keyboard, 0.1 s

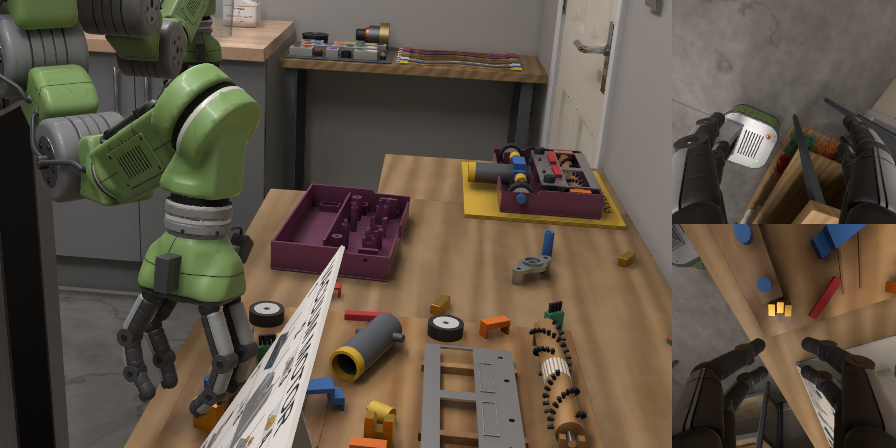R -123 444 744, -7 98 -16, 91 0 -42, 40, tips 18 -28 147, 18 28 147, -18 28 147, -18 -28 147. L -262 435 1821, 0 100 0, 95 0 31, 126, tips 18 74 147, 18 -74 147, -18 -74 147, -18 74 147. Base. Camera 524, 1 35 94, 100 -4 0

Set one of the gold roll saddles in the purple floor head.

R> d2 w7 e1
